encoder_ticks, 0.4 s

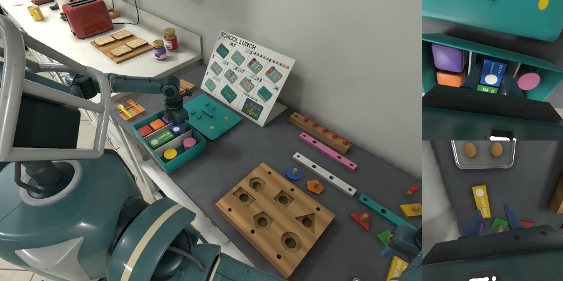R joints 92 83 -95 59 -88 87 159, 374 -675 70, 0 0 -100, 6 100 0, 49. L joints 90 30 -95 90 90 -85 -140, 495 122 52, 0 0 -100, -33 -94 0, 49. Torso joints 376. Base. Camera -7 -372 730, 56 37 -74, 52 -85 -3
3094,2989,965,2714,1048,3043,3860,49,3070,2394,964,3073,3071,1083,461,49,376,0,0,2048

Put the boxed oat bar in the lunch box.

3081,2958,968,2620,1055,3032,3850,49,3070,2394,964,3073,3071,1083,461,48,376,0,0,2048
